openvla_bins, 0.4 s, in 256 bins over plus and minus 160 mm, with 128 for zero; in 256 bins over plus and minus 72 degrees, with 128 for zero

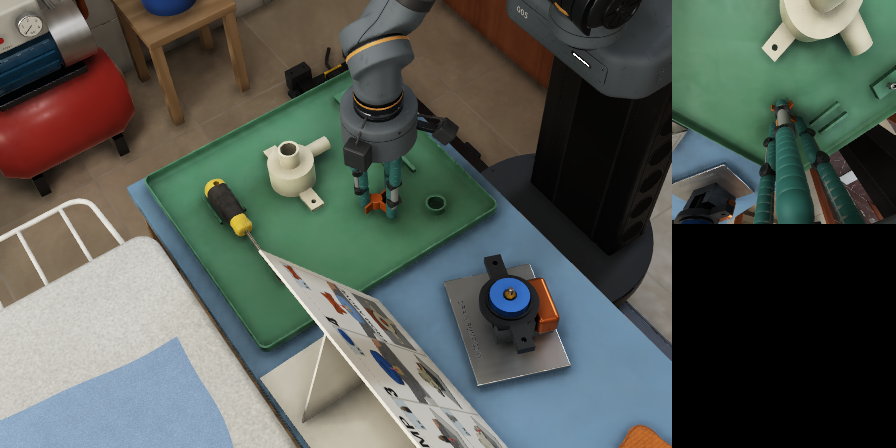R 67 -39 1280, 6 58 81, -52 -67 52, 34. Base. Camera 1862, -6 -58 -81

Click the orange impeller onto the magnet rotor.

129 119 111 128 129 129 48 128 128 128
